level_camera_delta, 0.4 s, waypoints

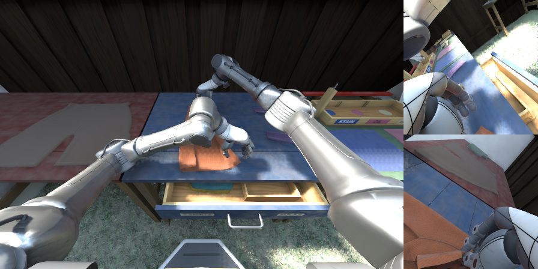R 10 423 645, -2 100 0, -99 -2 11, 0, tips 19 52 131, 27 61 136, 6 60 136, -11 53 131. L 135 431 314, 12 99 0, -99 12 0, 49, tips 13 -18 134, 25 -83 135, 7 -83 135, -11 -84 131. Base. Head 0 45. Camera 1301, 0 71 70, 100 0 0

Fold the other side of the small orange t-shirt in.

R483530499500500500500t503527483i494475488m499486493r500500500 L507493502500500502501t500500500i500500500m500500500r500500500 B500500500 E499500
